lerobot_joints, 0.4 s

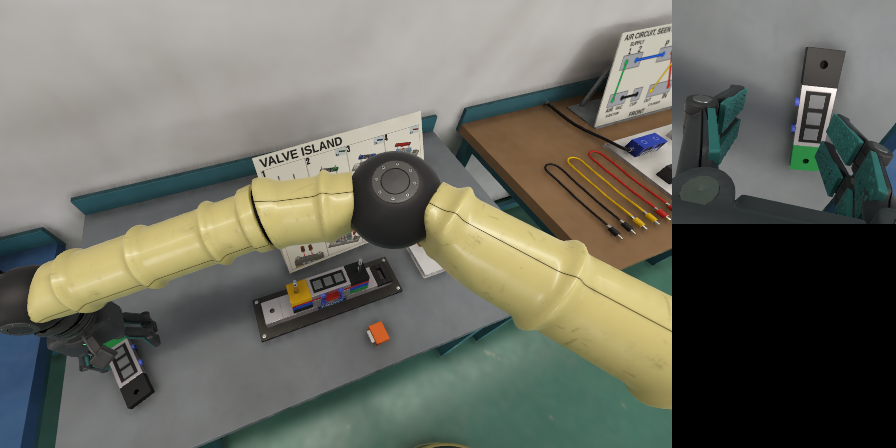R joints 95 8 70 58 -75 -77 -105, 932 65 932, -1 1 -100, 46 89 0, 79. Torso joints 685. Base. Camera 527 -21 1544, 30 -49 -82, -85 -53 2
{"j1.pos": 94.9, "j2.pos": 7.8, "j3.pos": 70.3, "j4.pos": 57.5, "j5.pos": -74.8, "j6.pos": -76.8, "j7.pos": -105.2, "grip.pos": 70, "t1.pos": 684.8, "forward.pos": 0.0, "left.pos": 0.0, "turn_left.pos": 0.0}

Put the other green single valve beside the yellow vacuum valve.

{"j1.pos": 91.7, "j2.pos": 1.0, "j3.pos": 70.4, "j4.pos": 46.0, "j5.pos": -75.1, "j6.pos": -76.7, "j7.pos": -120.1, "grip.pos": 70, "t1.pos": 684.5, "forward.pos": 0.0, "left.pos": 0.0, "turn_left.pos": 0.0}
